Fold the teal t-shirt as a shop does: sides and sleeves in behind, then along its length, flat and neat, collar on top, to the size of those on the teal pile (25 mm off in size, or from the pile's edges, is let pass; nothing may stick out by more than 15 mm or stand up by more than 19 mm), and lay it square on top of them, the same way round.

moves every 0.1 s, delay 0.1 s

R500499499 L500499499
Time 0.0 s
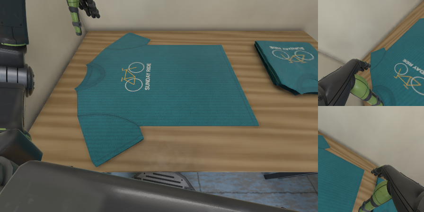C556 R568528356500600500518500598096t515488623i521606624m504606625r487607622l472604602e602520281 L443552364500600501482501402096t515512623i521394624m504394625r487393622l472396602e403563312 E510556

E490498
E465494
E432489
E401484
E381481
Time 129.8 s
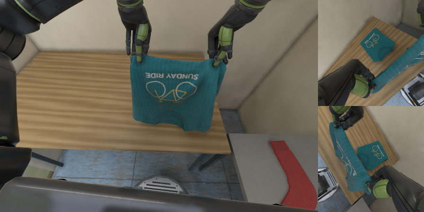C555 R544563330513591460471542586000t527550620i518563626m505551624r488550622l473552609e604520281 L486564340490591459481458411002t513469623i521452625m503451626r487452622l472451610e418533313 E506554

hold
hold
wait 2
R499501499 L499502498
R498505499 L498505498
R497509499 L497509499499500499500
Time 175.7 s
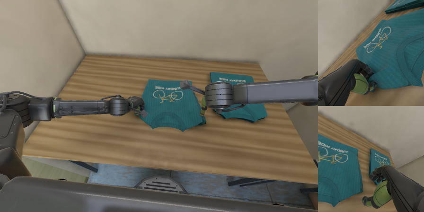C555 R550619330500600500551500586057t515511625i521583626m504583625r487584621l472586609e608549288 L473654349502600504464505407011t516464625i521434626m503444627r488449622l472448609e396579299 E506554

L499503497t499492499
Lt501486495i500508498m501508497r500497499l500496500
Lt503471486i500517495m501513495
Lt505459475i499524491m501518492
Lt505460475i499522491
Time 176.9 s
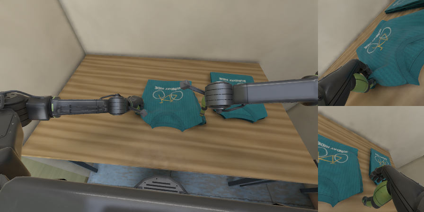C555 R550619330500600500551500586057t515511625i521583626m504583625r487584621l472586609e608549288 L473651348502600504464504407001t517457623i520438625m504444627r488448621l472446609e396576299 E506554

L500476500499499500500
L501477501499498500500
L502477503500498500500
L503477504500498500500e501488505
L502478504e503487506
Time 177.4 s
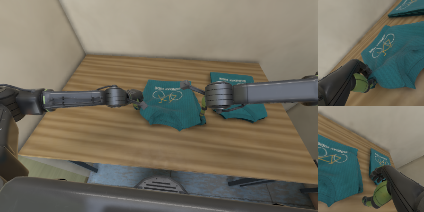C555 R550619330500600500551500586057t515511625i521583626m504583625r487584621l472586609e608549288 L473640349501600503466503406001t517457623i520438625m504444627r488448621l472446609e395572300 E506554

L503479504500498500500
L503480505
L503485505
L502490503500499501500
L501494501
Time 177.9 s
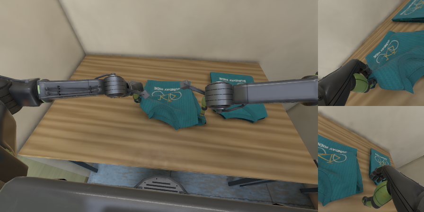C555 R550619330500600500551500586057t515511625i521583626m504583625r487584621l472586609e608549288 L475630352501600503468503405001t517457623i520438625m504444627r488448621l472446609e395567302 E506554

hold
hold
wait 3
L500496501
L501492504500499499500
L503486509500498499500
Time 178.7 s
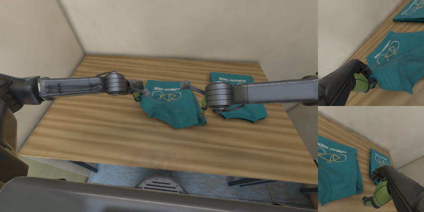C555 R550619330500600500551500586057t515511625i521583626m504583625r487584621l472586609e608549288 L475628353500600503469503405001t517457623i520438625m504444627r488448621l472446609e396566303 E506554

L504483512500497500500
L505480515501497500500
L505479517501497500500
L504480518500497500500
L505480518500497500500e511489509
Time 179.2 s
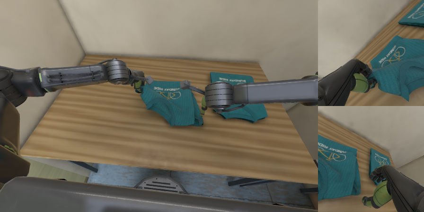C555 R550619330500600500551500586057t515511625i521583626m504583625r487584621l472586609e608549288 L477619361501600504474504404001t517457623i520438625m504444627r488448621l472446609e401562307 E506554

L504481519500497500500e510489508
L504481520501497500500e513492509
L504483520501497500500e512493508
L504483520500497500500e513493508
L504484520500497500500e514494508
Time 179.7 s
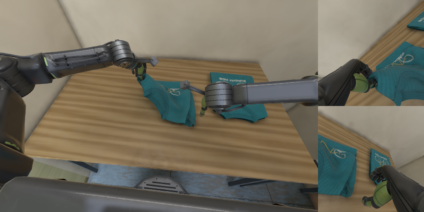C555 R550619329500600500551500586057t515511625i521583626m504583625r487584621l472586609e608549287 L480609373501600504479504402001t517457623i520438625m504444627r488448621l472446609e407557311 E506554

L503486519e513495507
L502489514501498500500e511496506
L501492508e506497503
L500496503
hold
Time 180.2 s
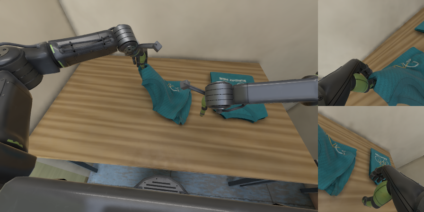C555 R550619329500600500551500586057t515511625i521583626m504583625r487584621l472586609e608549287 L481604380501600504482504402001t517457623i520438625m504444627r488448621l472446609e411555313 E506554

hold
hold
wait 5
L499499498
L497501497
L493504495499499500500
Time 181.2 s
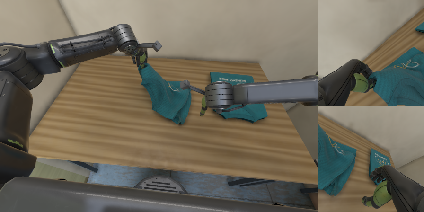C555 R550619329500600500551500586057t515511625i521583626m504583625r487584621l472586609e608549287 L481604380501600504482504402001t517457623i520438625m504444627r488448621l472446609e411555313 E506554

L488508492
L484511490500498500500
L480515487500498499500
L477518485500497499500
L475520485500497500500
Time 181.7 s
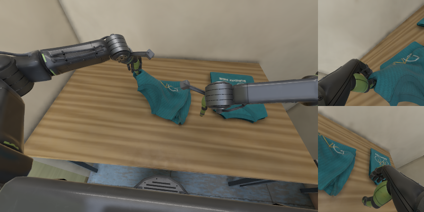C555 R550619329500600500551500586057t515511625i521583626m504583625r487584621l472586609e608549287 L472612375501600504486504401001t517457623i520438625m504444627r488448621l472446609e402559308 E506554

L476521485499498500500
L477522484499498500500
L477523484500497500500e484506486
L477522484500497500500
L476522484500497500500
